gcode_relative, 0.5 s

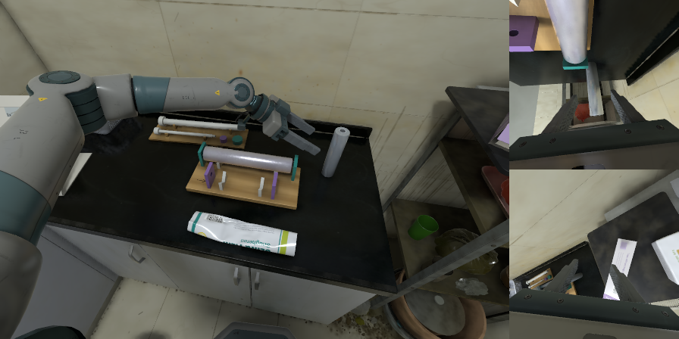R 648 -527 1194, 38 23 -89, -55 -72 -42, 78. L 660 -111 914, 7 -82 -57, 100 9 -1, 80. Base. Head 6 49. Camera 134 6 1365, 66 7 -75, 10 -100 0

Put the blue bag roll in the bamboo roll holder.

T1 G91 G1 X0.1 Y-0.5 Z-0.3
T2 G91 G1 X4.1 Y-55.2 Z-40.9 A0.0 B-0.2 C0.0 S79.7
